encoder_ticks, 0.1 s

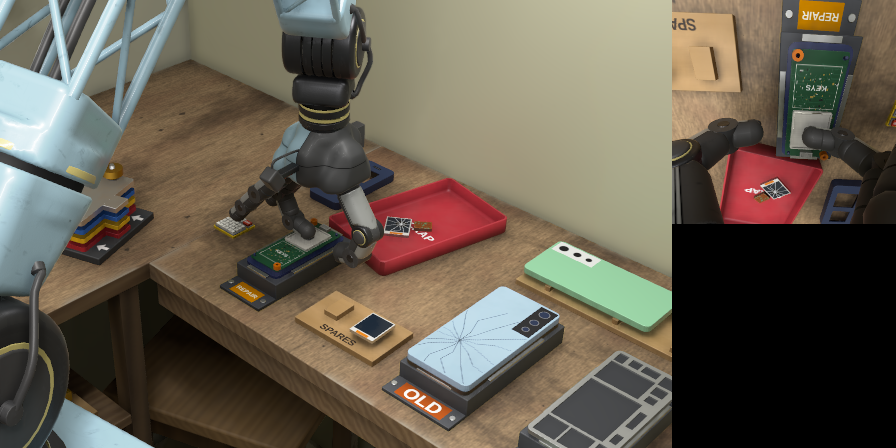R joints -3 40 11 107 -14 34 -59, 689 121 33, 0 -1 -100, 15 99 -1, 38, tips 0 -33 158, 30 125 157, 0 28 154, -30 122 159. Torso joints 476. Camera -268 -545 806, 70 47 -53, 57 -82 2
2016,2508,2171,3264,1891,2436,1378,38,0,-33,158,30,125,157,0,28,154,-30,122,159,476

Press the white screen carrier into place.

2009,2515,2163,3260,1885,2440,1386,42,0,-33,158,30,124,157,0,33,163,-30,126,155,475
